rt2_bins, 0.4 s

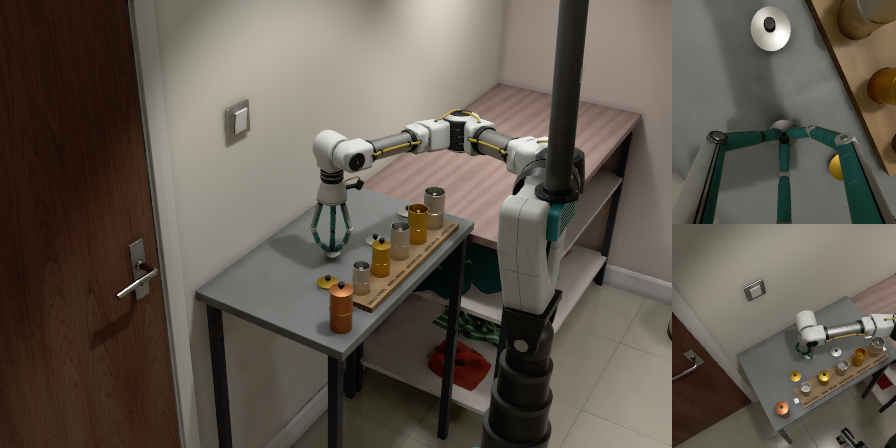R 588 -116 36, -1 0 -100, -46 89 1, 8, tips 0 -10 197, 9 5 198, -9 6 198. Base. Camera -365 1523 1223, 43 -75 -51, -87 -50 0

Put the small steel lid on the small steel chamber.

0 83 162 172 132 140 128 220 128 128 128 127 128 128 128 128 128 128 128 128
